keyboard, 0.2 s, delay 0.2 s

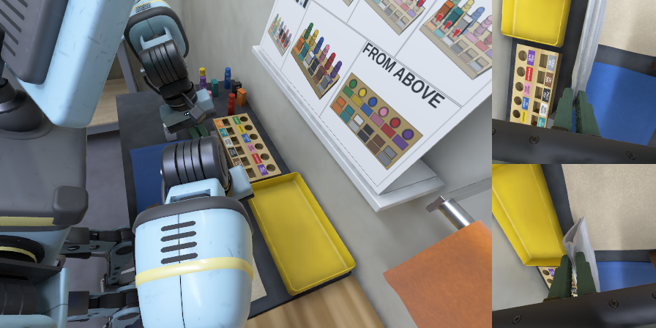R 7 454 257, 23 94 24, -89 30 -33, 8. L -65 456 445, 32 95 -3, -90 29 -34, 7. Base. Camera 1440, 7 77 64, 100 -9 0

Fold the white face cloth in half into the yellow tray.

R> d18 f2 s21 i1 l3 x1 L> d19 f2 s20 i1 l3 x3
